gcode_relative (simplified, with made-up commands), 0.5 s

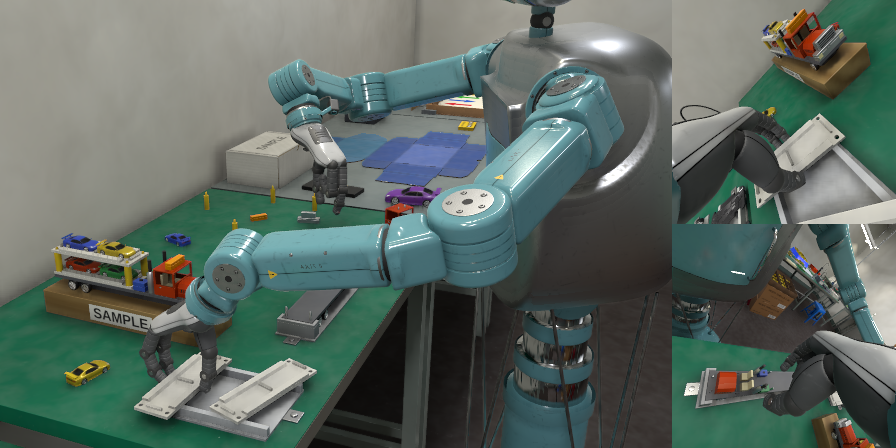R 431 8 153, 0 0 -100, -52 85 0, 27, tips 15 17 125, 15 76 125, 6 44 74. L 612 385 27, 0 0 -100, -92 39 0, 47, tips 15 -16 124, 24 -78 125, 6 -78 125. Base. Camera 384 1257 589, 3 -93 -36, -100 -3 1

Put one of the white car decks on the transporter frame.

T1 G91 G1 X0.0 Y0.3 Z0.6 A0.2 B-0.2 C0.1 S27.7
T2 G91 G1 X-2.9 Y-4.5 Z16.5 A0.0 B0.0 C0.0 S32.2
